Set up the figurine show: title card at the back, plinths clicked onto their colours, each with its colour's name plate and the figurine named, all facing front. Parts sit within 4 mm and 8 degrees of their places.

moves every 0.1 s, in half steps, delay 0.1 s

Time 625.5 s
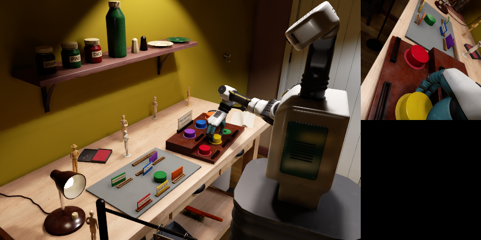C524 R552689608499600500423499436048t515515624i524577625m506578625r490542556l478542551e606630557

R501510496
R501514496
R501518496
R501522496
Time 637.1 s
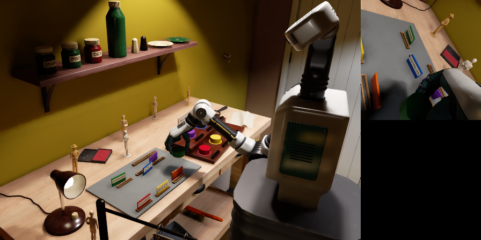C524 R505676554500600500400500495048t514514624i524576625m506577625r490543556l478542551e592662523

R552492566500542500500
R550490565500542500500
R550490565501542498500
R550490565503542500500
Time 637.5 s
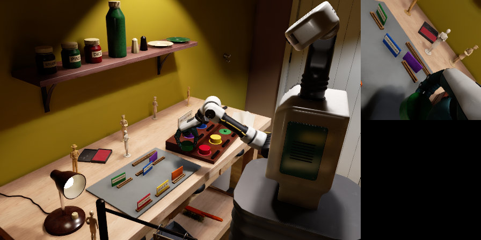C524 R515675567500600500403500523048t514514624i524576625m506577625r490543556l478542551e606657533

R550490565500542500500
R552492564500542500500
R550492565500542500500
R550492565501542498500
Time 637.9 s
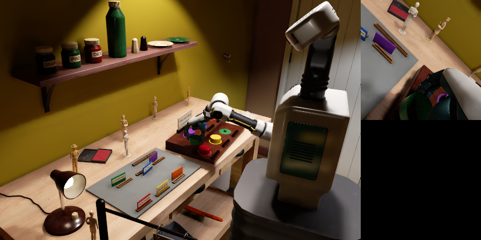C524 R525674580500600500413500549048t514514624i524576625m506577625r490543556l478542551e619648541

R550490565501542498500
R550490565503542500500
R550490565502542501500
R550490565500544500500
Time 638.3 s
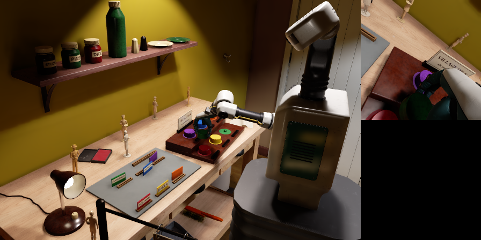C524 R535673594500600501430500572048t514514624i524576625m506577625r490543556l478542551e628637548

R549490564500542500500
R550492565501542498500
R550492565501542498500
R550490565500542500500
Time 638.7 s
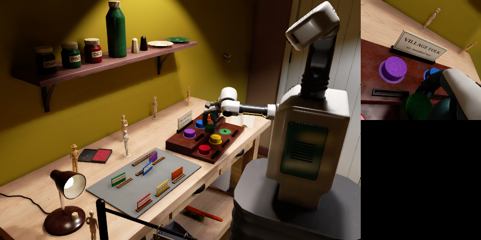C524 R545672606501600500453500588048t514514624i524576625m506577625r490543556l478542551e632627553

R550490565500542500500
R550490565501542498500
R550490565501544498500
R549490564500542500500
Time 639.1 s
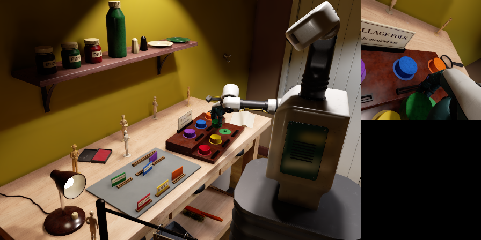C524 R555670620501600500480500598048t514514624i524576625m506577625r490543556l478542551e631624555

R550490565500542500500
R549492561501540498500
R544492555501536498500
R535492543501530498500
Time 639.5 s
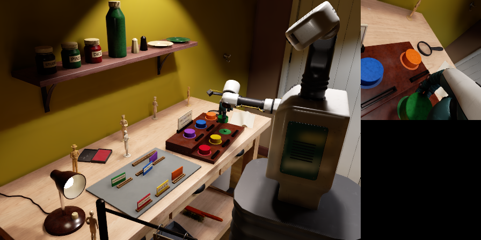C524 R564669632501600499506500600048t514514624i524576625m506577625r490543556l478542551e626627555

R525492530503522500500
R515494517503512500500
hold
R503496500500502500500
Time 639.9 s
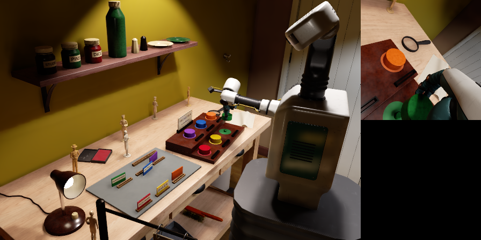C524 R568669637501600500516500599047t514514624i524575625m505577625r490543556l478542551e623629555

hold
hold
R497508498
R496522499501498498500
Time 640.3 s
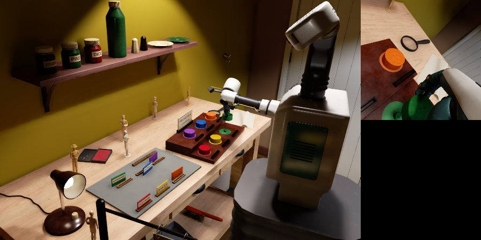C524 R568669637501600500517500599047t514514624i524575625m505577625r490543556l478542551e622629555

R494542501502498497500
R494556501
R494558501504500498500
R496548499
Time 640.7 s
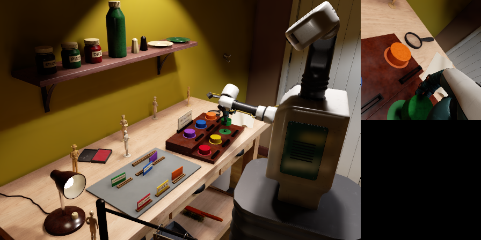C524 R567679638502600501516498599047t514514624i524575625m505577625r490543556l478542551e617637552

R498532499
R500518497
hold
hold
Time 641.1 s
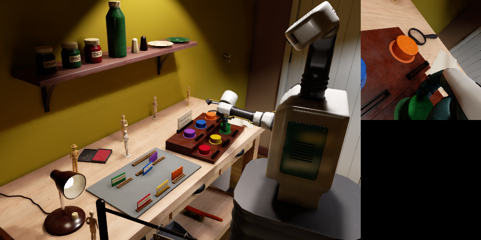C524 R566685638502600502516498599047t514514624i524575625m505577625r490543556l478542551e615640550

R500496497
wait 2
R500496497
R500498497
R500502497
R501504498
R501506498
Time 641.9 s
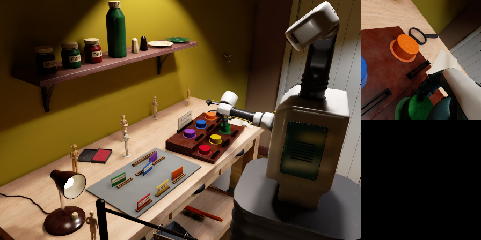C524 R566686638502600502516497599047t514514624i524575625m505577625r490543556l478542551e614640549

R501506498
R500504497
hold
hold
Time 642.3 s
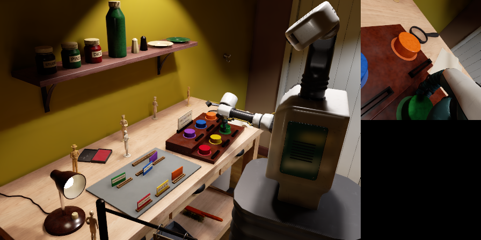C524 R566687638502600502516497599047t514514624i524574625m505577625r490543556l478542551e614641549

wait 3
R501498496
R501502496
R500506497
R500508497
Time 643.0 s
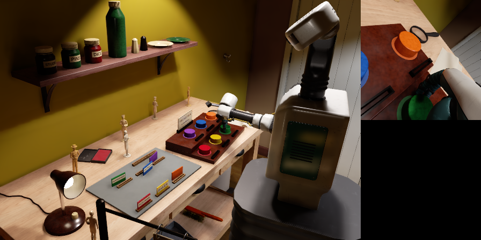C524 R567688638502600502516497599047t514514624i524575625m505577625r490543556l478542551e614641549

R500508497
R500512497498500499500
R500516497
R501520496
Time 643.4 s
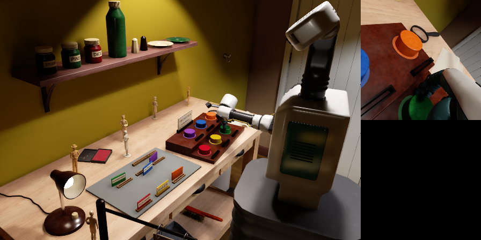C524 R566689638502600502516497599047t514514624i524574625m505577625r490543556l478542551e612642548

R502524497
R502528497
R501532496
R501536496
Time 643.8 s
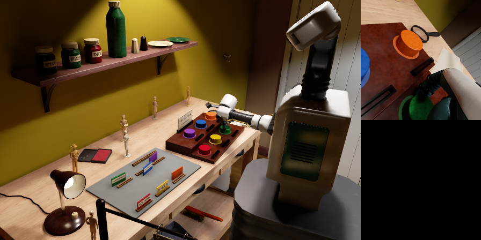C524 R566689638502600503516497599047t513513624i524574625m505576625r490543556l478542551e611642548

R501538496
hold
hold
hold
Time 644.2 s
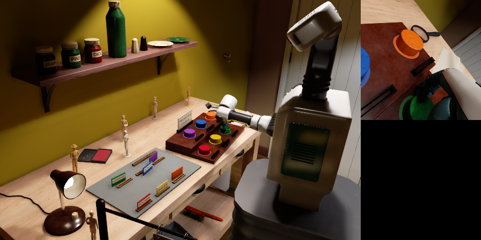C524 R566690638502600503516497599047t513512624i523573625m505576624r490543556l478542551e610642548

R502518494
R502504494
R502496494
R502490494
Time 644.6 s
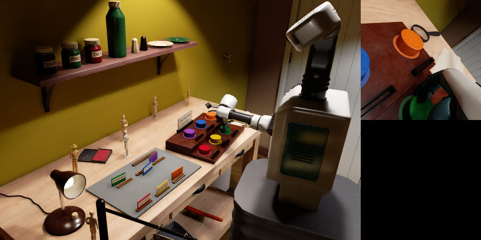C524 R566690638503600502516498599047t513512624i524573625m505576625r490543556l478542551e612642548

hold
R499492494
hold
hold
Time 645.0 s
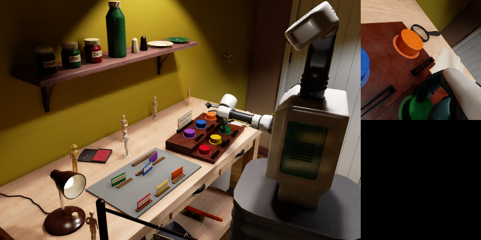C524 R566689638503600502516498599047t514513624i524574625m505577625r490543556l478542551e613642548

R501492496
Rt501517498i499493499m500491498
Rt500499500i500499500m500499500
Rt500498500i500502500m500502500
Rt500496500i500504500m500504500
Rt500492500i500512500m500510500r500499502l500499501
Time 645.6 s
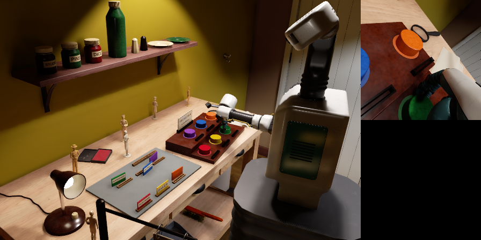C524 R566689638503600502516498599051t514511624i524576626m505579625r490543556l478542551e613641549

Rt501493500i500513500m501511500r500497503l501497503
Rt501496500i500509500m501506500r500498506l500499504
Rt501500500i500503500r500499504l500499503
Rl500501504
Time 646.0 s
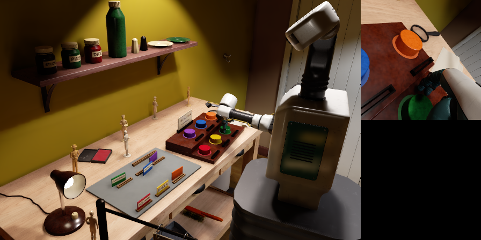C524 R566689638503600502516498599069t514504625i524588626m506589625r490540560l478540554e613641549

Ri500499500r500500502l501499504
Rt500501500l501499504
Rr500500502
R500490497r500500502
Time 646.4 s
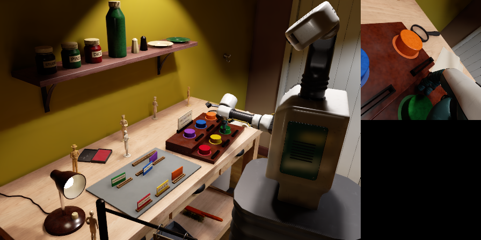C524 R566689638503600502516498599068t515505625i524588626m506588625r490540563l479539559e613641549

R500476497r500500502
R498452496502496501500r500500502
R492428491502488501500
R473422473503478500500
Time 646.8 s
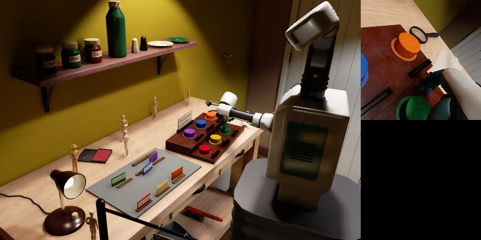C524 R566684638502600502515497599067t515505625i524588626m506588625r490540565l479539559e617638551

R443432450501470498500
R419456428500466500500
R407472421499464502500
R405484420500464500500
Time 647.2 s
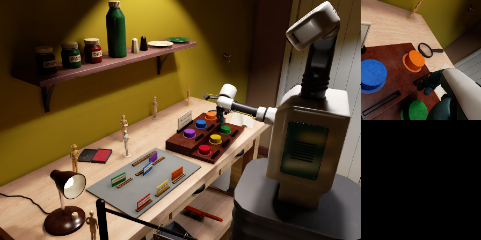C524 R555672628502600504495496600067t515505625i524588626m506588625r490540566l479539559e618638550

R405490420502464501500
R403492419502464501500
R406492419500464503500
R406490419499464502500
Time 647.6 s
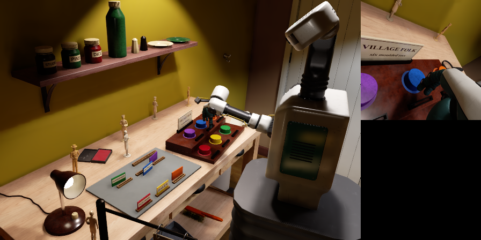C524 R537671613501600505471496596067t515505625i524588626m506588625r490540566l479539559e607648543

R405490420499462502500
R403490419502462501500
R405492420502464501500
R408492420500464503500
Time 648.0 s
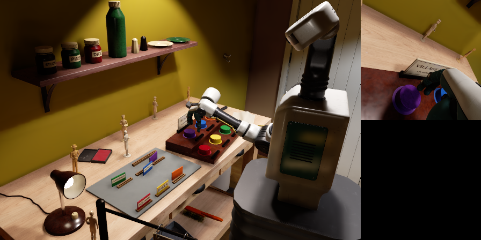C524 R518670598499600505449495586067t515505625i524588626m506588625r490540566l479539559e592655533

R406490419500464503500
R406490419500464503500
R406490419500464503500
R406490419499464502500
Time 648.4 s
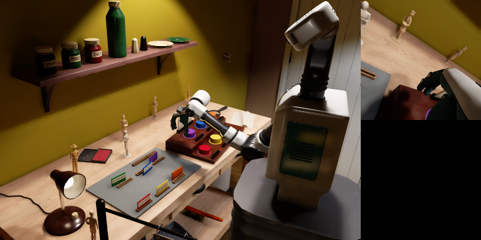C524 R500668583496600505430494571067t515505625i524588626m506588625r490540566l479539559e576658522

R408490420500464500500
R413490424502466501500
R420492430500468503500
R436492445500474503500
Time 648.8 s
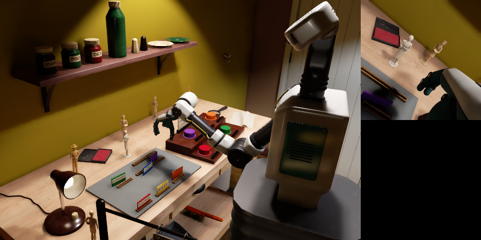C524 R482667568495600504415494553067t515505625i524588626m506588625r490540566l479539559e562656512

R455494460499482502500
R474494475499490502500
hold
hold
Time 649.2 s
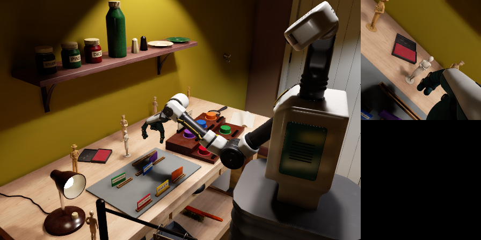C524 R474667561494600503410493543067t515505625i524588626m506588625r490540566l479539559e558654509

hold
Rt500505500i500495500m500494500
R500496497t500511500i500489500m500488500
Rt500511500i500489500m500488500
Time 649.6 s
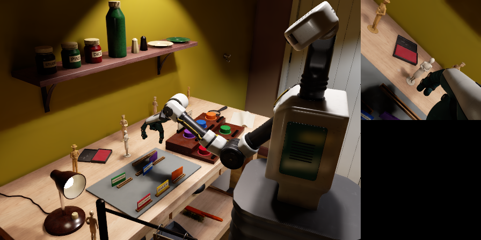C524 R474667561493600503410493543058t515510625i524583626m506583626r490540566l479539559e558654509

Rt500511500i500489500m500488500
Rt500510500i500487500m500487500
Rt500510500i500487500m500487500
Rt500510500i500493500m500494500
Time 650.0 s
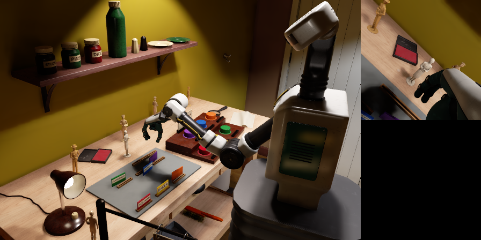C524 R474667561493600503410493543028t515523625i524567626m506566626r490540566l479539559e558654509

Rt500502499i499496499m500498499
Rt501512497i499492498m500493498r500500499l500500499
Rt500503499i500497499m500498499r500500501l501500500
Rt501512497i499494498m500495498r500500499l500500499
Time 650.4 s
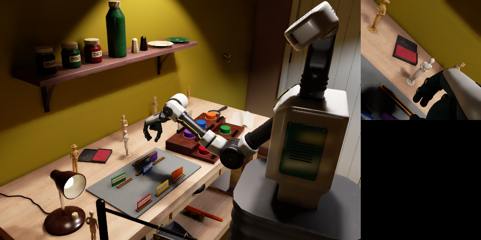C524 R474666561493600503410493543011t515533623i523559624m506560624r490540565l479539559e558654509

Rt500498502i500503501m500502501r500500501l500500501
Rt500502500i500499500m500498500r500500499l500500499
Rt499494501i501504501m500502501r500500501l500500501
Rt500498501m500502501
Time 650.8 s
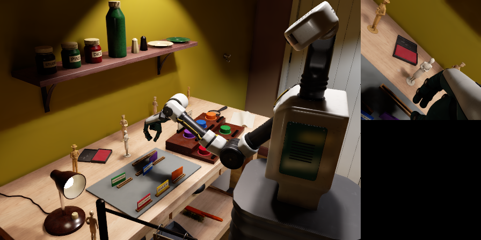C524 R474667561493600503410493543011t515534623i524560625m506560624r490540565l479539559e558654509

hold
hold
R502514497
R502536497501498498500
R504568498
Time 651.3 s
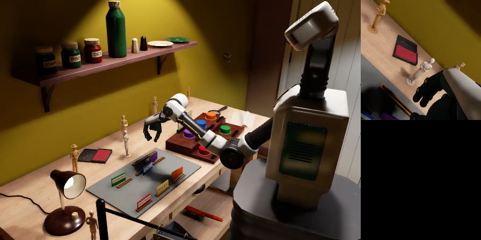C524 R474668561493600503410493543015t515532625i524562625m506562625r490540566l478539560e559655509

R504584498503498500500
R504588498
R502574497
R501550496
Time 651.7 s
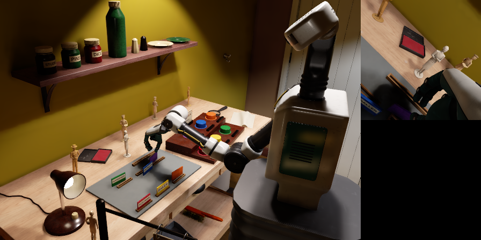C524 R474684561494600503409493542015t515532625i524562625m506562625r490540566l478539560e563658507

R501532496
hold
R501502498
hold
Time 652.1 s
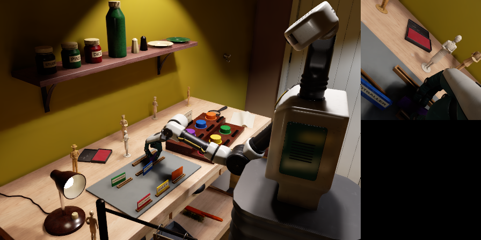C524 R474690561494600504409493542015t515532625i524562625m506562625r490540566l478539560e564659506

hold
Rt500506500i500496501m500495500
hold
Rt500506500i500495500m500494500
Rt500506500i500493500m500494500
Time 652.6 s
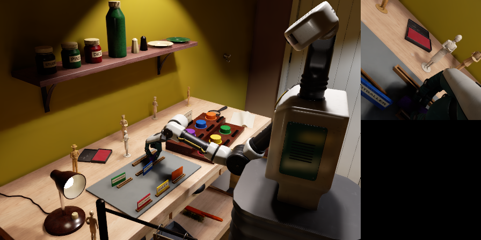C524 R474690561494600504409493542007t515537625i524559626m506558626r490540566l478539560e564659506

Rt500505500i500493500m500494500
Ri500494499m500495499
Rt500506497i499497498m500498498r500500499l500500499
Rt501512495i498497497m500497497r500500497l501500497
